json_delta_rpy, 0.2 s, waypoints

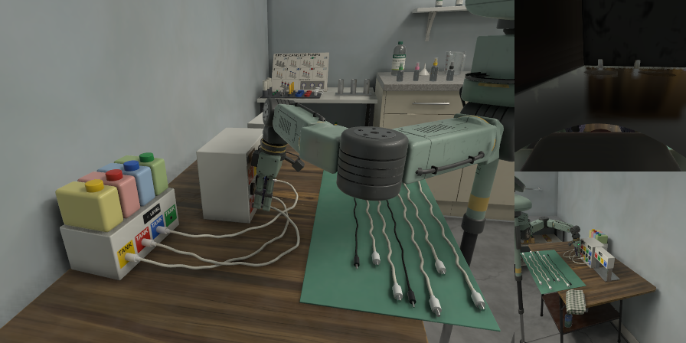R 675 -206 804, 18 -6 -98, -32 -95 0, 15. Base. Camera 759 629 1229, -8 -92 -37, -99 10 -4

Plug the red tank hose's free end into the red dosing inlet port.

{"arm": {"position": {"x": -0.2, "y": -0.1, "z": 0.0}, "grip": 0.21}, "base": {"forward": -0.1, "left": 0.1, "turn_left": 0.0}}
